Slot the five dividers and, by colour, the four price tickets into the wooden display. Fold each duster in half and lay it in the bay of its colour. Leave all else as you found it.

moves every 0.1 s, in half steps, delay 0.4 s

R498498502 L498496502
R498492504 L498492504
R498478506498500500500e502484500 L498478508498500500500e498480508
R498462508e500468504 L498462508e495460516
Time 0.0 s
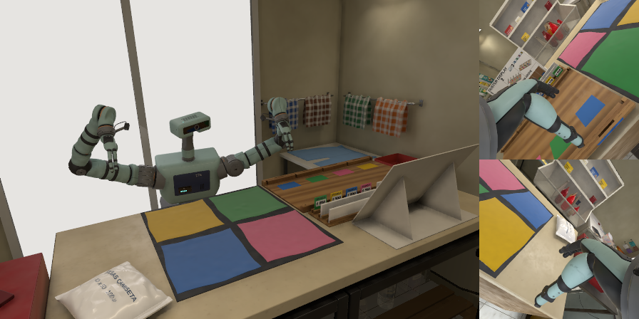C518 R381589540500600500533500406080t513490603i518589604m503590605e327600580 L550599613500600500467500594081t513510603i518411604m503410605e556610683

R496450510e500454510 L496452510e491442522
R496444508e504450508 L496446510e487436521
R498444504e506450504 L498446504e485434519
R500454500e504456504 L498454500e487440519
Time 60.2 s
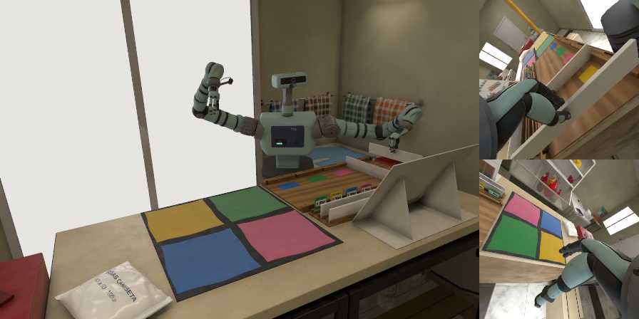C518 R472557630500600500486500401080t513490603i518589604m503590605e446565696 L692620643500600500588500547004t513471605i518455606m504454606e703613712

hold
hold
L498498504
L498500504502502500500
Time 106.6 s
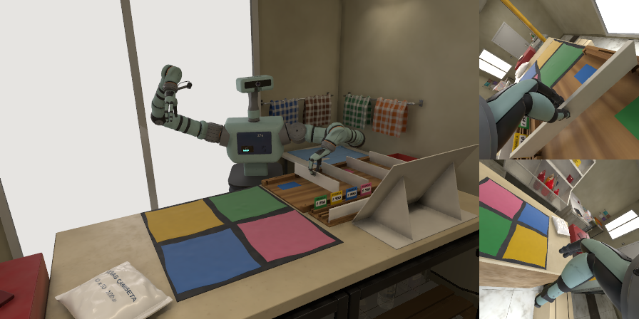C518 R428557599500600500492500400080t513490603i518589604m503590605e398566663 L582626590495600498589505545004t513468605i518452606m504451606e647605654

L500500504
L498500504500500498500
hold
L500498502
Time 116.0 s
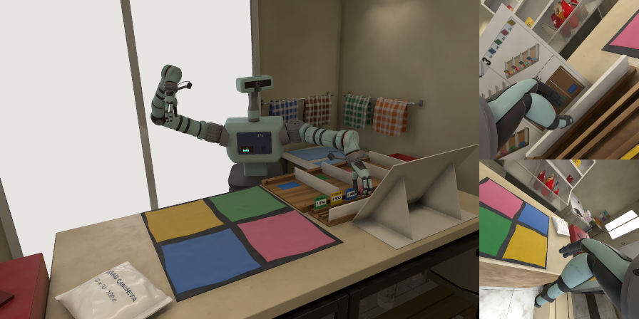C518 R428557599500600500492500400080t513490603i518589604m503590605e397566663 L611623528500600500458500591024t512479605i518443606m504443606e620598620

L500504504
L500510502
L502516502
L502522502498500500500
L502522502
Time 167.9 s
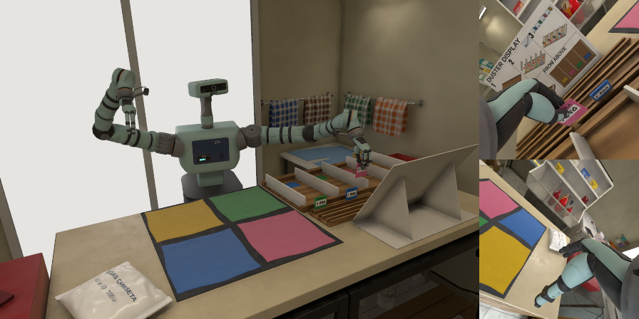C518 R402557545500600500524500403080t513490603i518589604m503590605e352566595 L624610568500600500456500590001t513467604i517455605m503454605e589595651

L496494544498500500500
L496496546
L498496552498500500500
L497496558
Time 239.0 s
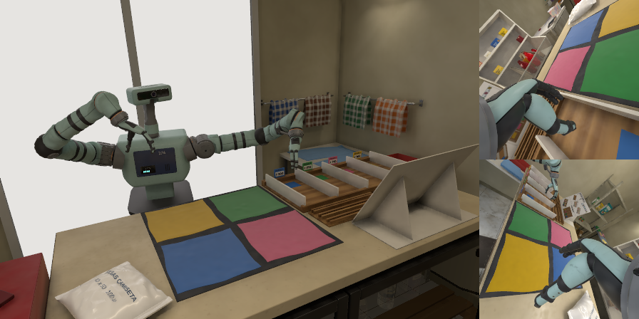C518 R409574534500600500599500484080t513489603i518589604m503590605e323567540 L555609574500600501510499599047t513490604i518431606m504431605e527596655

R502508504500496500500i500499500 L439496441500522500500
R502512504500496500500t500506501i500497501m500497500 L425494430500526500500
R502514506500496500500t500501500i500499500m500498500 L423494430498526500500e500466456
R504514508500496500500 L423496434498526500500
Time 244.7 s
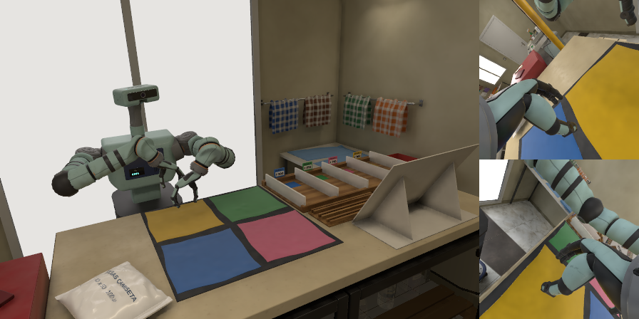C518 R430616554500600500590500545051t513507604i518571605m504571605e347596517 L452617510500600500590500544050t513492604i518430606m503429605e483601584

hold
hold
R500500502 L500500504
R500512502 L498512502
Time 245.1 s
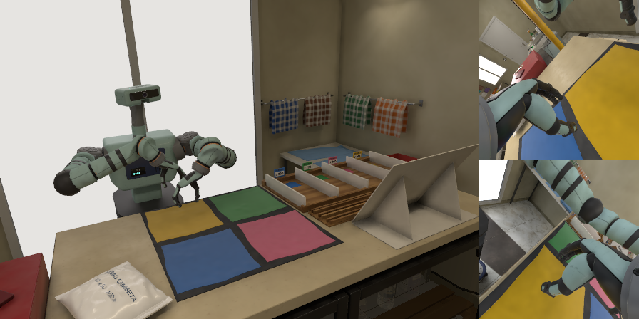C518 R431616554500600500590500544051t513507604i518571605m504571605e346596517 L453617510500600500590500544050t513492604i518430606m503429605e483600584

R498526502 L498526502
R498542502 L498542502
R500554502 L496554500
R500560502500502500500 L496558500
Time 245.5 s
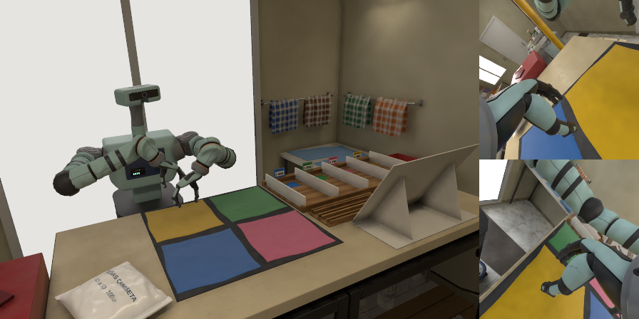C518 R430617554500600500590500544051t513507604i518571605m504571605e346596517 L452617510500600500590500544050t513492604i518430606m503429605e483601584

R500558502 L498556500
R500546502 L498546502
R500534502 L498534502
R498524502 L498524502
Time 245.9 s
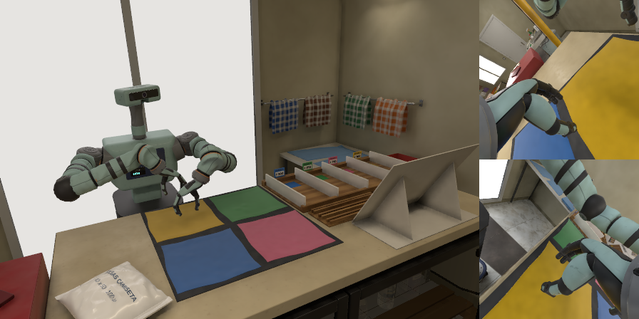C518 R431626554500600500590500544051t513507604i518571605m504571605e346602517 L452626510500600500590500544050t513492604i518430606m503429605e483607585

R498518502 L498516502
R498512502 L498512504
R498510502 L498508504
R500506502 L498504502
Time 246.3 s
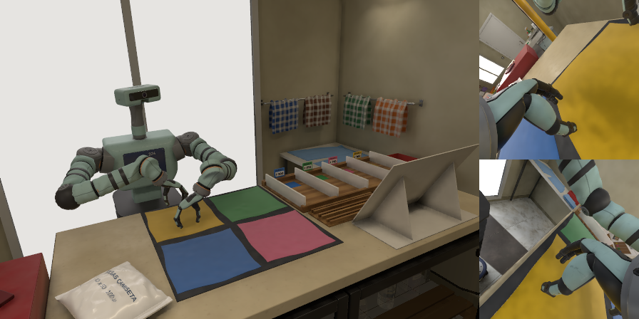C518 R431637554500600500590500544051t513507604i518571605m504571605e345610518 L452637509500600500590500544050t513492604i518430606m503429605e483613586

R500502502 L498502502
R498500502
L500498502
hold
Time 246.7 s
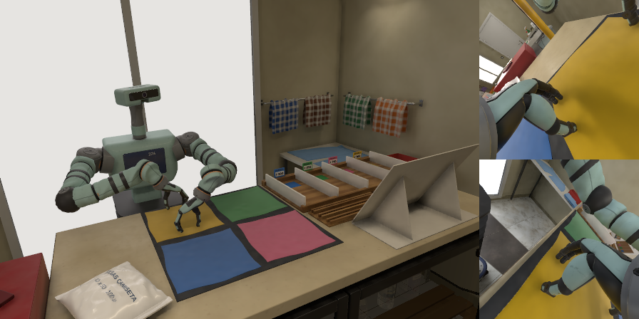C518 R431641554500600500590500544051t513507604i518571605m504571605e344613518 L452641510500600500590500544050t513492604i518430606m503429605e483616587

hold
hold
hold
R500498502
hold
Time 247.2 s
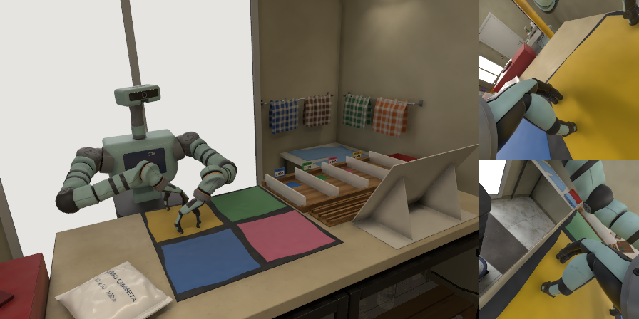C518 R431642554500600500590500544050t513507604i518571605m504571605e344613518 L452642509500600500590500544050t513492604i518430606m503429605e483616587

R500496502
hold
hold
R498500502 L496500502
R498502502
L498500502
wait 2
Rt500504500i500498500m500499500 Lt500496500i499502500m500501500
Rt500511500i500494500m500497500 L498500502t500489499i499506499m500503500
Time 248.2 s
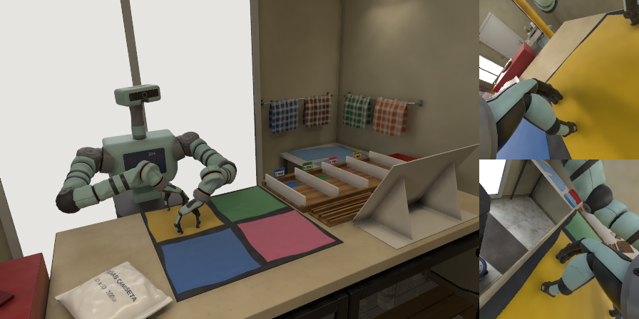C518 R431642554500600500590500544050t513507604i517570605m504570605e344613518 L452642509500600500590500544049t513492604i518430606m503430605e483616587

Rt501517498i500490499m500495499 Lt501483498i499510499m500505500
Rt501516498i500488499m500494499 Lt501483498i500510499m500506500
Rt501513498i500489499m500494500 Lt501487498i500508499m500507499
Rt500505499m500495500 Lt500495500m500507500
Rt499500500i500495499m500497500 Lt500500501i500501500
Rt499494501i500499500m500500501 Lt499506501i500497501m500502500
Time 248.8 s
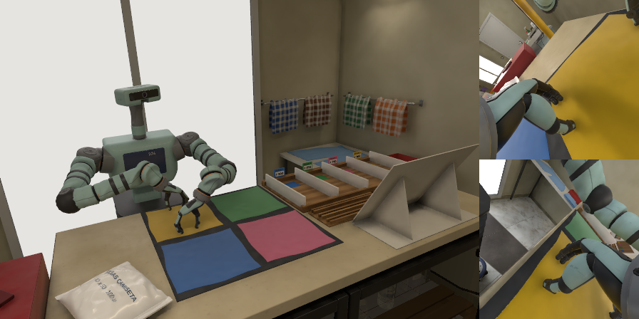C518 R431642554500600500590500544040t513516604i517568605m504568605e344614518 L452642509500600500590500544039t513485604i517435605m503431605e483616587

Rt499489502i500504501m500502501 Lt499510501i500494501m501500500
Rt499489502i500505501m500503501 Lt499511501i500494501
R498500502
Ri501505501m500503501 Lt500506501i500496501
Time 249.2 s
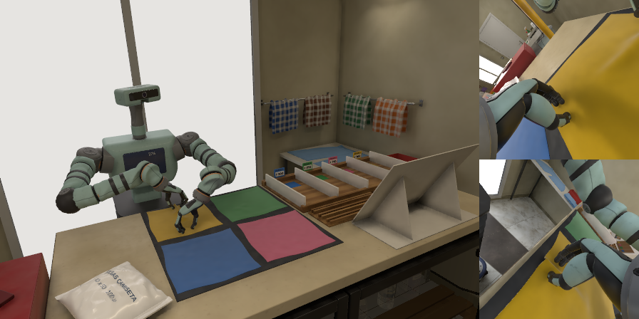C518 R431642554500600500590500544022t514527602i517560605m504562604e344614518 L451642509500600500590501544022t514474603i517443604m503436605e483616587

Rt500496500i501505500 Lt500505501
Ri501506500m500503500 Lt500505501i501496500m500500501
hold
Rt500497501 Li501496500
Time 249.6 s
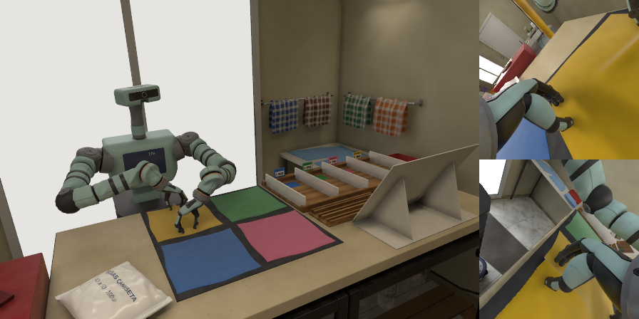C518 R431642554500600500590500544033t513517604i517561605m504563605e344614518 L451642509500600500590500544034t513483604i517438605m504435605e483616587

Rt500502500i500500501m500500501 Lt500498500i500502500m500501500
Rt501509499i499495500m500497500 Lt501491498i499508499m500503499
Rt501515497i499490499m500494499 Lt501485497i499512498m500505499
Rt501516497i499489498m500493499 Lt501484496i499510498
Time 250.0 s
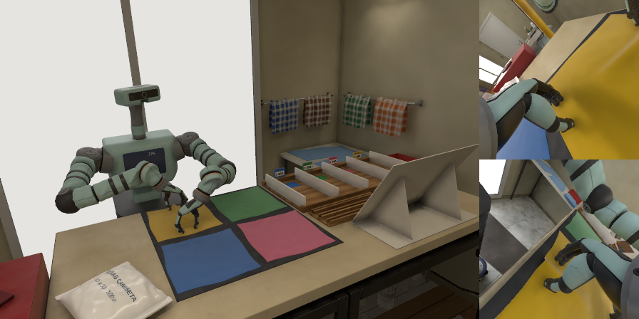C518 R431642554500600500590500544037t512514604i518565605m504564605e344614518 L451642509500600500590500544037t512485605i518434605m504436605e483616587

Rt501512497i500489498m500494499 Lt501488497i500508499m500506499
Rt501506499m500496500 Lt499509502i500495501m500502500
Rt500504499i500493499m500496499 Lt499510503i501495502m500500501
Rt500500501i500497500m500498500 Lt499510503m500502501
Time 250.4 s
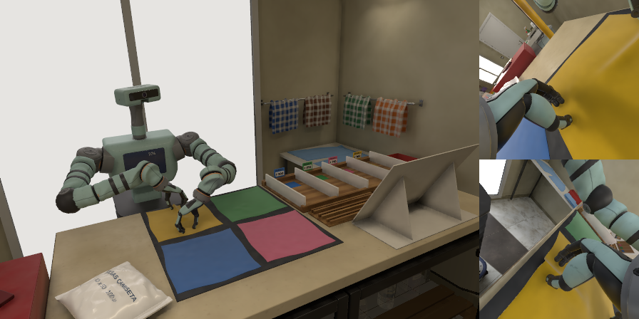C518 R431642554500600500590500544024t513525603i517562605m504561605e344614518 L452642509500600500590500544022t513475603i517443604m504437605e483616587

Rt500503499i500495499m500496499 Lt500502501i500501501m500504501
Rt500501500i500497499m500498500 Lt500495499i500503499m500502499
Rt500499501i500499500 Lt501488497i500508498m500504498
Rt499496502i500501501m500500501 Lt501484496i500509497m500506498
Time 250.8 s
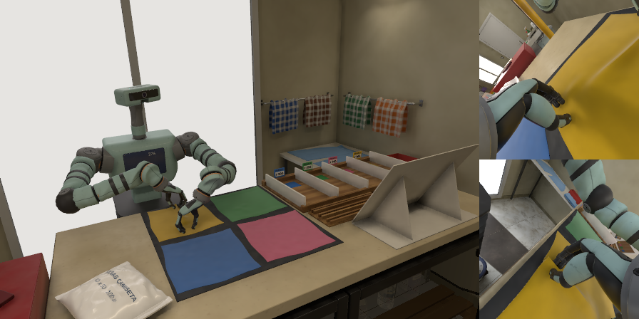C518 R431642554500600500590500544008t514533601i517553604m504555604e344614518 L451642509500600500590500544024t513477604i518442605m504439605e483616587

Rt500500501i500499500m500499500
Rt500501500i500499500 Li499505499
Rt500500501m500499500 Lt501496499m500503500
Rt500498501i500501501m500500501 Lt499513504i500494503m500501502
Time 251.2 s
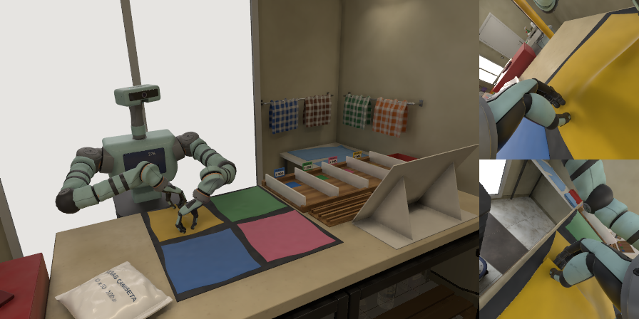C518 R431642554500600500590500544006t514533602i517551603m504553604e344614518 L451642509500600500590500544014t513471603i518447604m504441604e483616587

Rt500502499i500498500m500498500 Lt499512504i501495503m500502502
Rt500507498i500495499m500496500 Lt499505502i501497501m500499500
Rt501509497i500493498m500495499 Lt500501501i500501500m500501500
Rt501509497i500493498 Lt500496500i500505500m500505500
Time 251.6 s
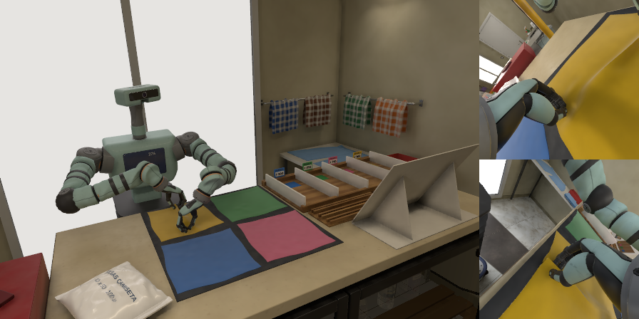C518 R431642554500600500590500544006t513532603i517551604m504552604e344614518 L452642509500600500590500544001t514462601i517452603m504445604e483617587

Ri500493498m500496499 Li500504500m500504500
Rt501508497 Lt500496500i500505500m500505500
Rt501509497 Lt500497501i500506500m500505500
Ri499494498m500497499 Lt500497500i500506500m500505500
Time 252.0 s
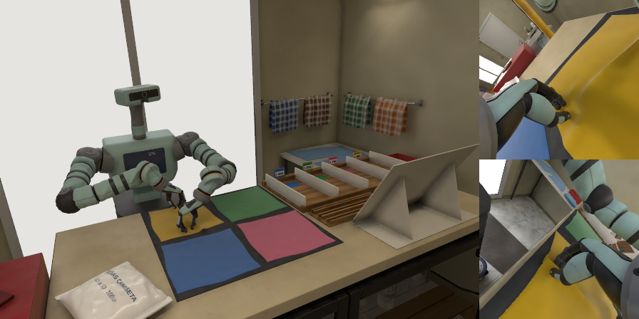C518 R431642554500600500590500544001t513535602i518548604m504549604e344614518 L452642509500600500590500544012t513471604i518448605m504446605e483616587

Lt500495500i500508499m500506500
Ri499493498 Lt500494500i500508498m500507499
Rm500496499 Lt500495500i500506498m500502499
Rt501510496 Lt500493499i500504499m500503499
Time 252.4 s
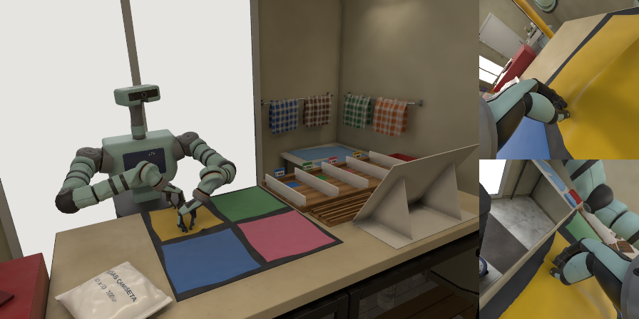C518 R431642554500600500590500544000t513536602i518547604m503548604e344614518 L451642509500600500590500544004t513468605i518452606m504450606e483616587

Lt501491497i499506498m500505498
Ri500493497 Lt502484494i498511495m500508497
Rt501511496 Lt502481492i497515493m500510496
Li498514494
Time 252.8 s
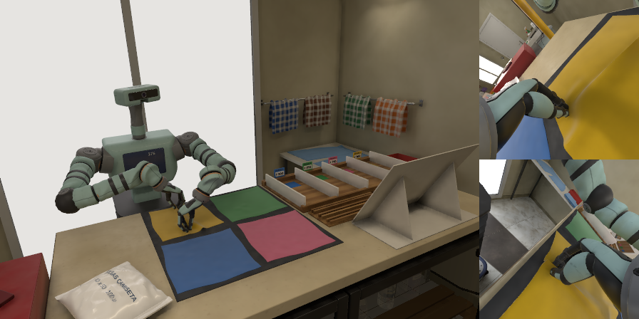C518 R431642554500600500590500544000t513535603i517547604m503548604e344614518 L451642509500600500590500544000t512465606i518458606m504452606e483616587

hold
hold
Rm501496498
hold
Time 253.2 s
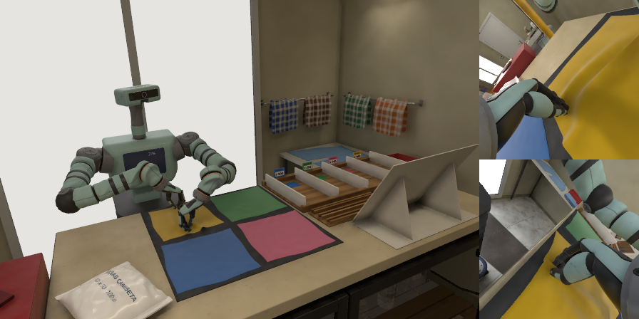C518 R431642554500600500590500544000t513535603i517547604m503547605e344614518 L452642510500600500590500544000t511461604i519459605m503457604e483616587

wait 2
L500492502
L500484502t504484494m501504498
L498478502t504491496i500505497m501501499
L498476502t503497499i500501499m500501500
L498480502t503509500i500491501m500494501
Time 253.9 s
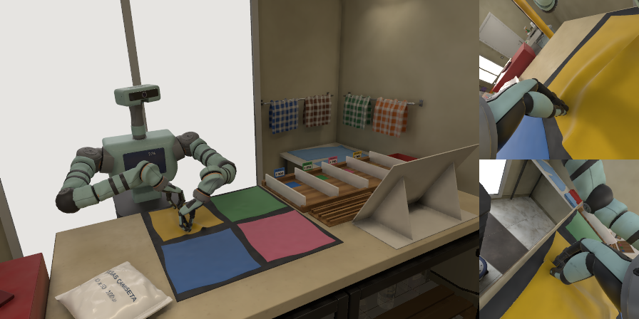C518 R431642554500600500590500544000t513535603i518547604m504547605e344614518 L452642510500600500590500544000t510461604i517460605m503457604e483616587

L500486502t502515500i500486501m500488501
L500492502t502518500i501481500m500483500
Lt501520500i500481500m501483500
Lt500519500i500479499m501484500
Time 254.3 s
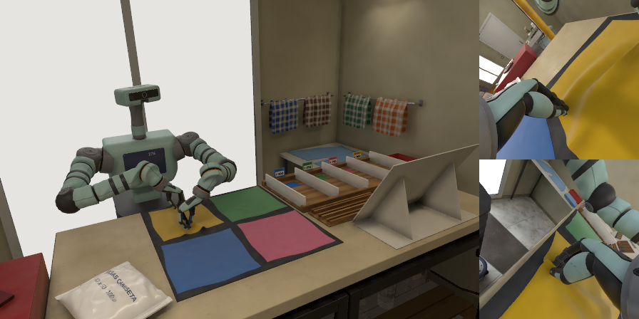C518 R431642554500600500590500544000t513535603i518547604m504547605e344613518 L452639509500600500590500544000t510462604i518460605m503457605e483614586

Lt500515500i499485500m500486500
Lm500491500
hold
hold
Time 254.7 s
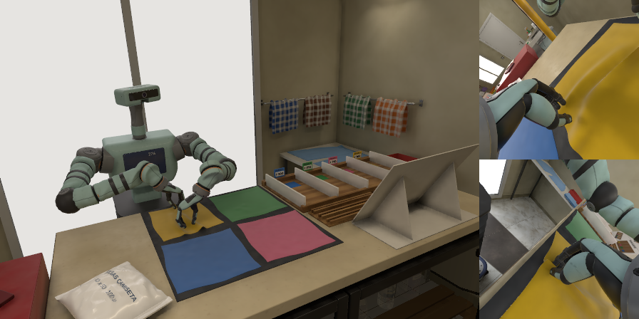C518 R431642554500600500590500544000t513535603i518547604m504547605e344613518 L452637509500600500590500544026t512480605i518442606m503441605e483613586

L500506506500500502500t500499500i500501500m500501500
L500516508t500495500
L500518506498500502500t500499500i500500499
L500514502t500497500i500501500m500502500
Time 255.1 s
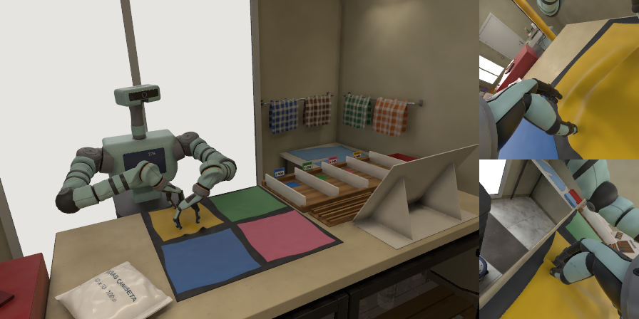C518 R431642554500600500590500544000t513535603i518547604m504547605e344613518 L452637509500600500590500544054t512494605i517428606m503427605e483613586

L500510502t500501500i501500500m500501500
L500508502
L498504502m500499500
L500504502
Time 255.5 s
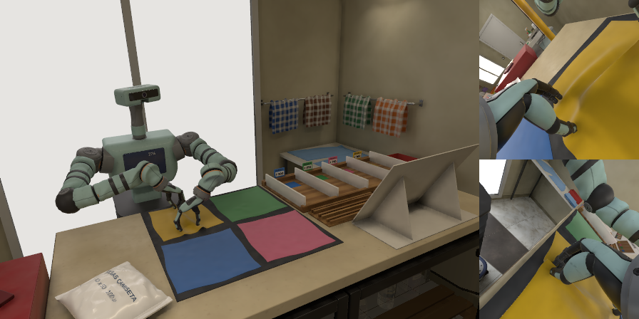C518 R431642554500600500590500544000t513535603i518547604m504547605e344613518 L452640510499600499590501544051t512492605i517429606m504428605e484616587

Li499500500
hold
hold
Lt501499500i500501500m500501500
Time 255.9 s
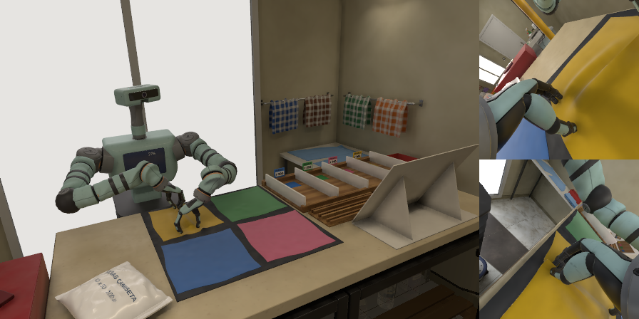C518 R431642554500600500590500544000t513535603i518547604m504547605e344613518 L451642510499600499590502544051t512493605i518429606m504429605e483617587

Lt501492500i500505500m500503500
L500502502t501485498i500509499m500505499
Lt501482498i500510499m500507499
Lt501482497i500510499m500507499
Lt501488498i500506499m500506499
Lt500494499i500502500m500503500
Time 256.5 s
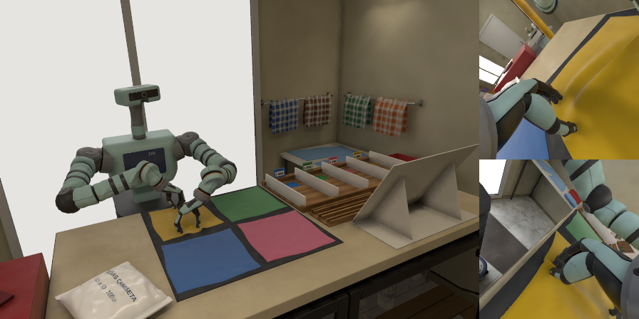C518 R431642554500600500590500544000t513535603i518547604m504547605e344614518 L452642510499600499590501544048t513492605i517431606m504430605e483617587

Lt500503501i500497501m500500501
Lt499509502i500493501m500498501
Lt499510502i500493501m500497501
Lt499511501i500494500
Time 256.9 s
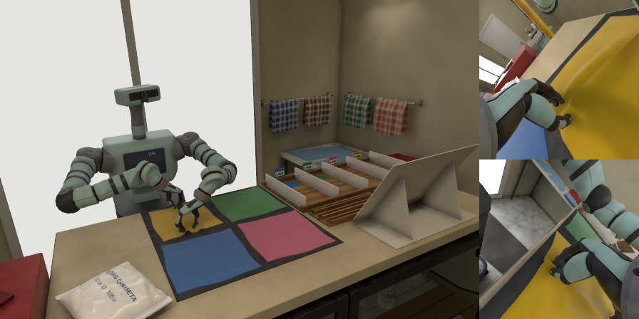C518 R431642554500600500590500544000t513535603i518547604m504547605e344614518 L452642510499600499590502544024t513476603i517442604m504437604e483617587

Lt500512501i500497500m500498500
Lt500512501i500499500
Lt500511501
L504502504t500508501i500503500m500502500
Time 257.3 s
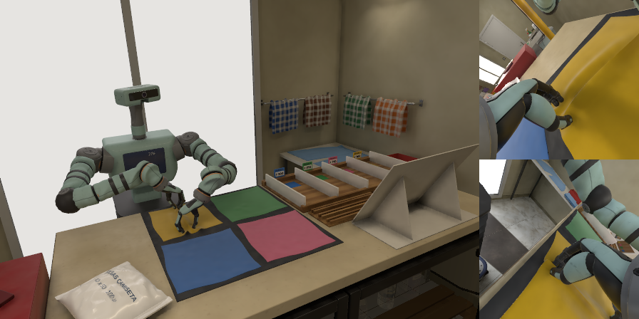C518 R431642554500600500590500544000t513536603i518547604m504547605e344614518 L451642510498600499590502544031t513479604i517436605m504435605e483617587

Lt500503500i500501500m500501500
Lt500493499i500504499m500502499
Lt501487498i500507499m500504499
Lt501484497i500509499m500505499
Lt501485497i500508499
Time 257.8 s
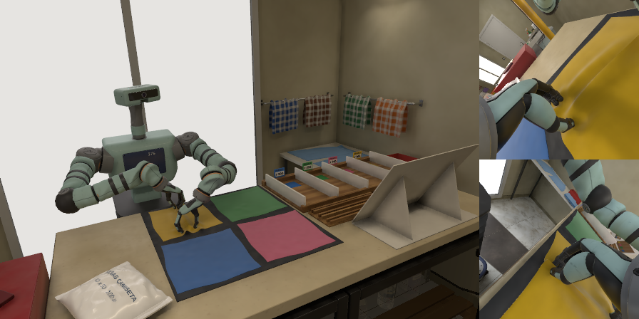C518 R431642554500600500590500544000t513536603i518547604m504547605e344614518 L451642510499600499590502544037t513485605i517435605m504435605e483617587

Lt501487497i500508499m500505500
Lm500505500
Lt500496499i500505499
Lt500499500i500504499m500504499
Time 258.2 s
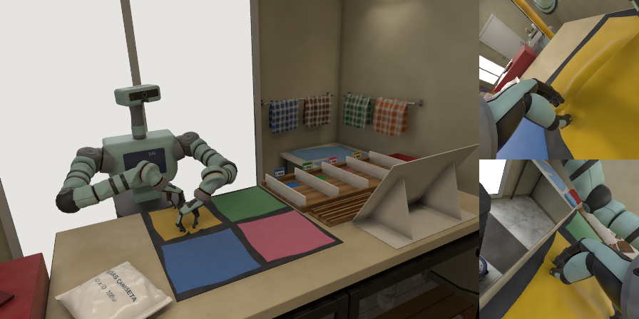C518 R431642554500600500590500544000t513535603i518547604m504547605e344614518 L452642510499600499590502544021t513474603i517441605m504439604e483617588

Lt500499500
Lt500497499i500503499m500505499
L500498502t500496499i500503499
Lt500495499i500504499m500504500
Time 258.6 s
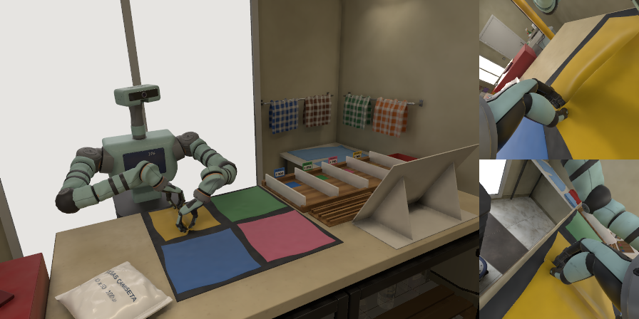C518 R431642554500600500590500544000t513536603i518547604m504547605e344614518 L451642510498600499590502544007t514465601i517448604m504442604e483617588

hold
Lt500495498i500505499m500504499
Lt500494498m500504499
Lm500504499
Li499505498
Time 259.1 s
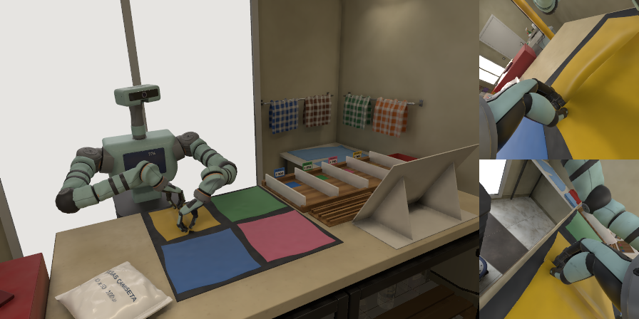C518 R431642554500600500590500544000t513536603i518547604m504547605e344614518 L452642510498600499590502544004t514464601i518450603m504446604e483617588

Lt500493497i499506498m500503499
hold
Lt500493498
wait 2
L496500500502500498500t500498499i500504499m500501500
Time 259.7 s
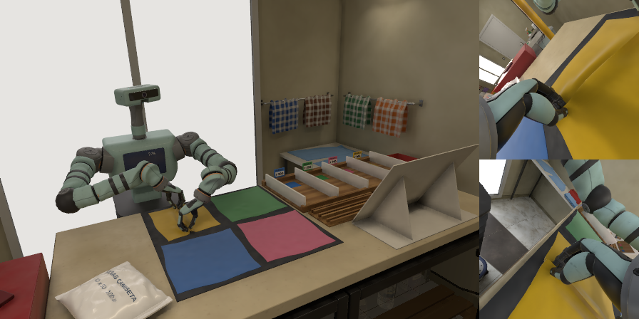C518 R431642554500600500590500544000t513536603i518547604m504547605e344614518 L452642510498600499590502544002t514464601i517450604m503448604e483617588

L494500498502500496500t499506502i501499501m500498501
L492500498t499514502i501493501m500494501
L492500498t499513502i501495501m500496501
L492500498t499518501i500488501m500490501
L492500500t499512502i500491502m500494502
L492500500t499516501i500486501m500488501
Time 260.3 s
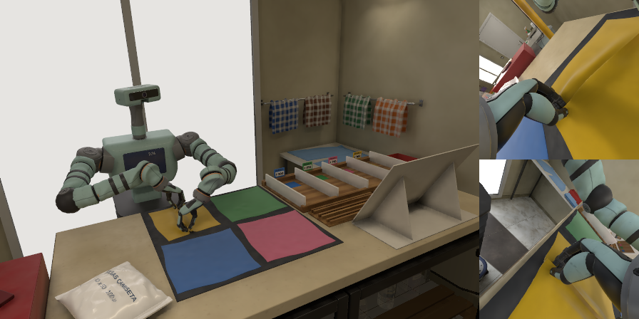C518 R431642554500600500590500544000t513536603i518547604m504547605e344614518 L451642510500600500590500544003t514465602i517450604m503448604e483617587

L492502498t500511501i500489501m500492501
L494502498t500515500i500485500m500487501
L494502500i500487499m500490500
Lt500511499i500489499m500491500
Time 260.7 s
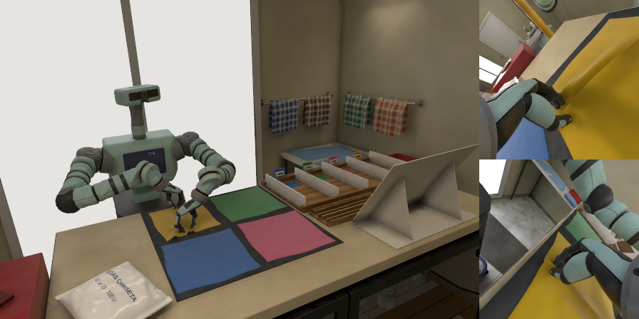C518 R431642554500600500590500544000t513536603i518547604m504547605e344614518 L450642509500600500590500544023t513479604i518444605m504442605e482616586

Lt500506499
Lt501494500i500503501m500500501
Lt501484499i500511500m500504500
L500500502t501478498i500515500m500507500
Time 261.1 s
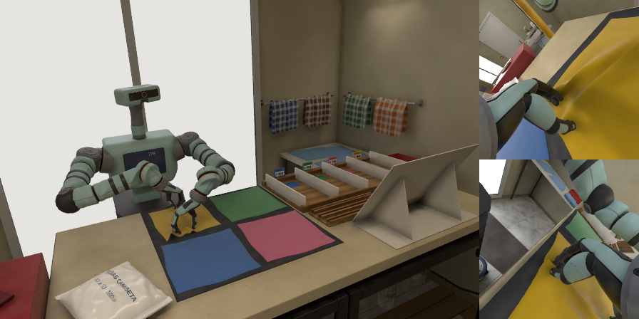C518 R431642554500600500590500544000t513536603i518547604m504547605e344614518 L449642509500600500590500544046t512491605i518431605m504434605e481616586

L500494502500500502500
L502486502t501486497i500509499m500507499
L506484504t501493499i500506499m500506499
L510488508t500499501i500503500m500505500
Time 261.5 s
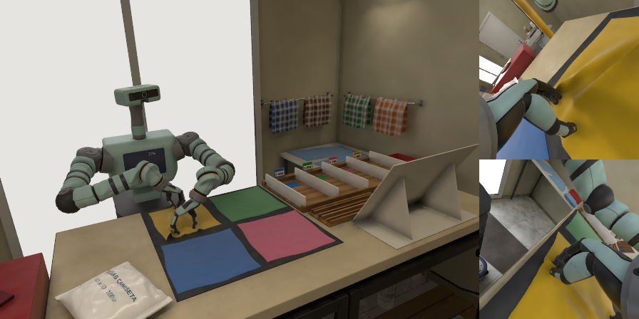C518 R431642554500600500590500544000t513536603i518547604m504547605e344614518 L448642509500600500590500544046t513490604i518430605m504431605e481616585

L510494508t499515503i500493501m500497501
L510498508
L506502506m500495501
L502504502
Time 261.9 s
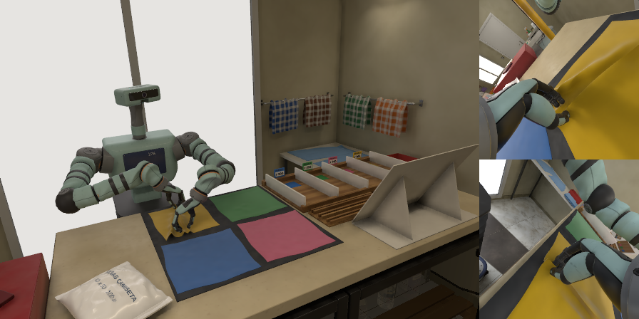C518 R431642554500600500590500544000t513536603i518547604m504547605e344613518 L449641509499600500590501544016t514470601i518443604m504440604e482615586

hold
hold
R500498502
hold
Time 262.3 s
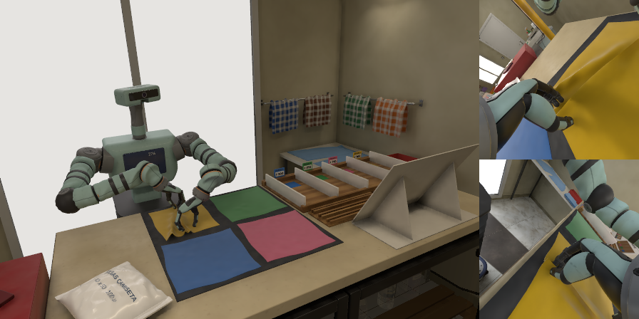C518 R431642554500600500590500544000t513536603i518547604m504547605e344613518 L451641510499600500590501544033t513483604i518437605m504437605e483616587

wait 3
L498500502
L498504502
L500506502
L500504502
hold
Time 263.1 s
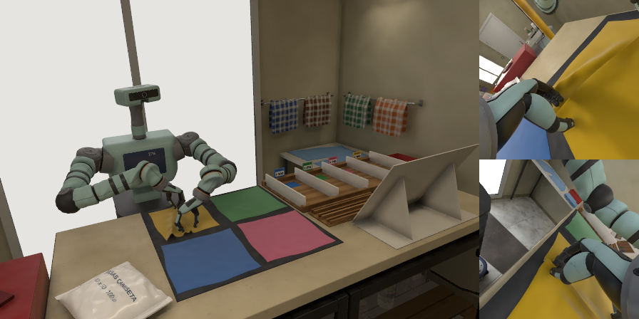C518 R431642554500600500590500544000t513536603i518547604m504547605e344613518 L451641510499600500590501544036t513485604i518436605m504436605e483616587

hold
hold
Lt500498500i500502500m500502500
L498500502t500494499i500503500
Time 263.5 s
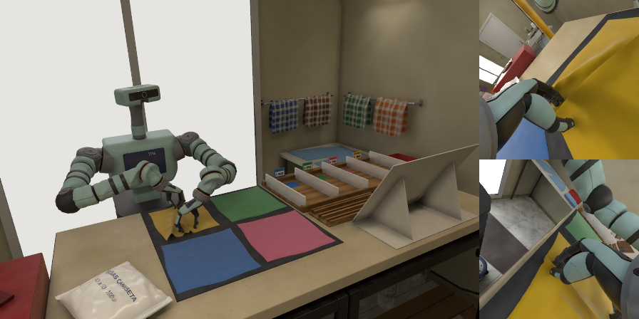C518 R431642554500600500590500544000t513536603i518547604m504547605e344613518 L451642510499600500590501544036t513485604i518436605m504436605e483617587

Lt501487498i500507499m500504499
L498500502t501482496i500509498m500505498
L498498502t501485497i500508499m500506499
L498498502t501490498i500506499m500506500
L496498502t500494499i500505499m500505500
Lt500496499i500505499m500505499
